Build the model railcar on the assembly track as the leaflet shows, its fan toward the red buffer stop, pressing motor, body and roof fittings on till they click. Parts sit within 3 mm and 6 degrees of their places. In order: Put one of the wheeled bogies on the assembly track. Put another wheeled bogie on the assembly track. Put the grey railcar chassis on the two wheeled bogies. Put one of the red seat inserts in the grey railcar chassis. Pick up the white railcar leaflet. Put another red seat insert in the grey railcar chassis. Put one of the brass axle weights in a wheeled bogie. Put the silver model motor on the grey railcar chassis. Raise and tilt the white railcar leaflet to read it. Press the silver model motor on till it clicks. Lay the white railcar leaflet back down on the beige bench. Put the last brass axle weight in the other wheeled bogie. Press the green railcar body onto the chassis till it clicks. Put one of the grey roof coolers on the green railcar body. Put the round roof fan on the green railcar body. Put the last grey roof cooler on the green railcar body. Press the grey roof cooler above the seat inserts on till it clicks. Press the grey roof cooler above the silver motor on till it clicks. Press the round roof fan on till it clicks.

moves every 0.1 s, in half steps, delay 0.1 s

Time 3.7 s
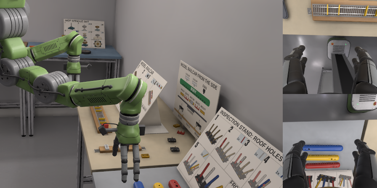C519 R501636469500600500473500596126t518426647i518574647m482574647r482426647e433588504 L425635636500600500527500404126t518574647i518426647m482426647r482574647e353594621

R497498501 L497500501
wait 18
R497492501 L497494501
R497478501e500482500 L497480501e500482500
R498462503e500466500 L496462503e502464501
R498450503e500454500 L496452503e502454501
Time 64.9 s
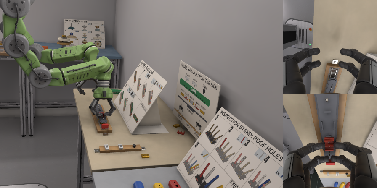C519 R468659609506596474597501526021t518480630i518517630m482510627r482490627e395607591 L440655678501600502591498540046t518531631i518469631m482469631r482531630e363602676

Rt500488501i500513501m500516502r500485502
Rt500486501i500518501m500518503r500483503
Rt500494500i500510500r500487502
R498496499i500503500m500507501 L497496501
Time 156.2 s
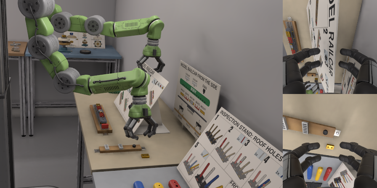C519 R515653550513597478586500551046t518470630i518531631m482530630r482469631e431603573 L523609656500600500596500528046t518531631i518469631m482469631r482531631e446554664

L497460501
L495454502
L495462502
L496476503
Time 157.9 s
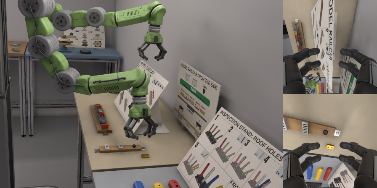C519 R515653550513597478586500551046t518470630i518531631m482530630r482469631e431603573 L523592656500600500596500528047t518531631i518468631m482469631r482531631e447544664

B505492500
B513482500
B518474500
B517475499
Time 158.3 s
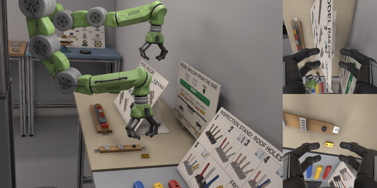C519 R520652546514597478586500551046t518470630i518531631m482530630r482469631e437603568 L527592652500600499596500528047t518531631i518468631m482469631r482531631e453544659

B510485499
hold
hold
hold
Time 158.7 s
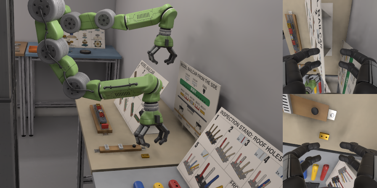C519 R526654541513597478586500551046t518470630i518531631m482530630r482469631e439604565 L534593646499600500596500527047t518531631i518468631m482469631r482531631e456545656

hold
hold
hold
hold
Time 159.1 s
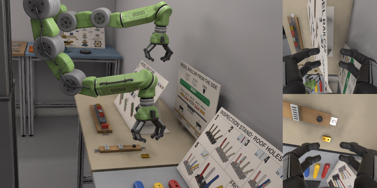C519 R524653543513597478586500551046t518470630i518531631m482530630r482469631e440603565 L531592649500600500596500528047t518531631i518468631m482469631r482531631e456544656

hold
hold
hold
R492476507t500506500i500495500m500496500r500505500
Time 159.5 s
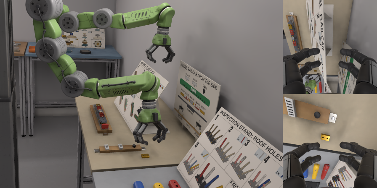C519 R524653542513597478586500551046t518470630i518531631m482530630r482469631e440604565 L532592648500600500596500527047t518531631i518468631m482469631r482531631e456544656

R496464507500498500500m500495500
R496458511500490500500i500495500m500495500r500505500
R491460516500480500500t500499500i500498499m500498500r500502499
R488468518500464500500t500502499i500494498m500495498r500506498
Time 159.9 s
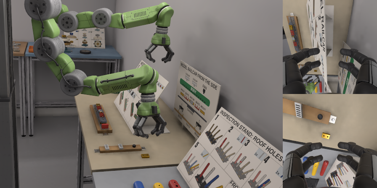C519 R523645544515597479582499557035t518475630i518526631m482525630r482474630e439603566 L532592648500600500596500528047t518531631i518468631m482469631r482531631e456544656

R487478516500450500500t500499500i500499500m500499500r500501500
R485484515498442499500t500502499i500495499m500495499r500505499
R488488514498440499500t500500501i500501501m500501501r500499501
R491492513498440499500
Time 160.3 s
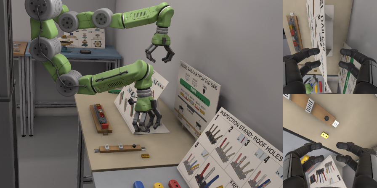C519 R521642548523596486554500584030t518476630i518522630m482522630r482478630e434604566 L532592648500600500596500528047t518531631i518468631m482469631r482531631e456544656

R491494513500438500500
R491494513500438500500
R491496513498438499500
R489496512498438499500
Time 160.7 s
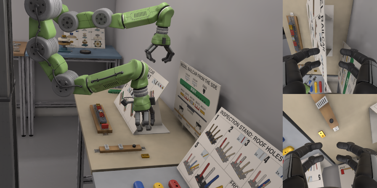C519 R520641550527596496512500599033t518475631i518524631m482524630r482476630e430604565 L532592648500600500596500528047t518531631i518468631m482469631r482531631e456544656

R488496514500440500500
R490496515501440498500
R490498515501438498500
R490498515501438498500
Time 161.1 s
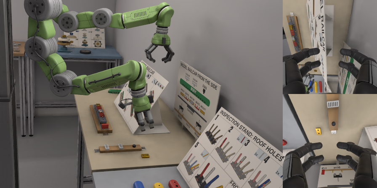C519 R518641553527596509468500595033t518475631i518524631m482524630r482476630e430604564 L532592648500600500596500528047t518531631i518468631m482469631r482531631e456544656

R491498513500438500500
R491498513500440500500
R491498513501440498500
R490500515501438498500
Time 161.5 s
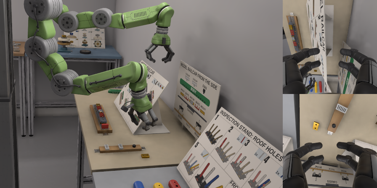C519 R517641556521596520430500572033t518475631i518524631m482524630r482476630e432602563 L532592648500600500596500528047t518531631i518468631m482469631r482531631e456544656

R491502513500438500500
R489504512500438500500
R490504510500438500500
R490508506500438500500
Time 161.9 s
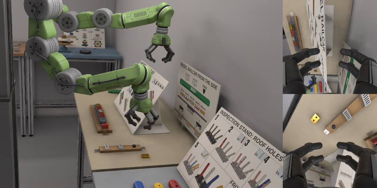C519 R515642559510596527406500534033t518475631i518524631m482524630r482476630e435600562 L532592648500600500596500528047t518531631i518468631m482469631r482531631e456544656

R492510502501438498500
R492510498503440499500
R495508493500438500500
R496510491500438500500
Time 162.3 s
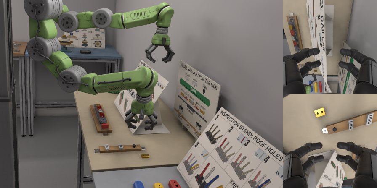C519 R513645558497595530400500490033t518475631i518524631m482524630r482476630e441596560 L532592648500600500596500528047t518531631i518468631m482469631r482531631e456544656

R499510490500438500500
R499510490500440500500
R499506490500440500500
R499506490500438500500
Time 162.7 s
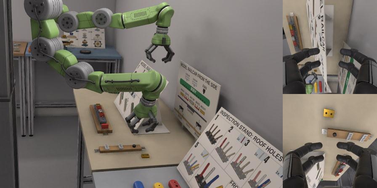C519 R513647556484595526414500448033t518475631i518524631m482524630r482476630e448591559 L532592648500600500596500528047t518531631i518468631m482469631r482531631e456544656

R500506488500438500500
R500508488500438500500
R501506489500440500500
R500506491500440500500
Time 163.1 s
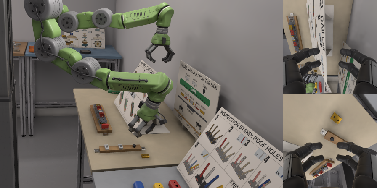C519 R513649553474595517446500416033t518475631i518524631m482524630r482476630e454585559 L532592648500600500596500528047t518531631i518468631m482469631r482531631e456544656

R499506490500440500500
R499508490499440502500
R500508488499442502500
R499508486500450500500
